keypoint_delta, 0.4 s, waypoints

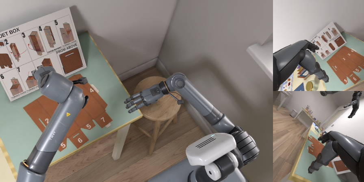R 195 1364 629, -46 88 -9, -78 -45 -44, 96, tips 17 -13 122, 29 106 123, 6 107 125, -18 107 121. L -157 1024 528, 0 100 0, 51 0 -86, 96, tips 17 13 122, 29 -106 123, 6 -107 125, -18 -107 121. Base. Camera 1482, 12 88 46, 99 -13 0

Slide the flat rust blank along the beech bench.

R535516490473497446491461460t500500500i500500500m500500500r500500500 L500500500 B500500500
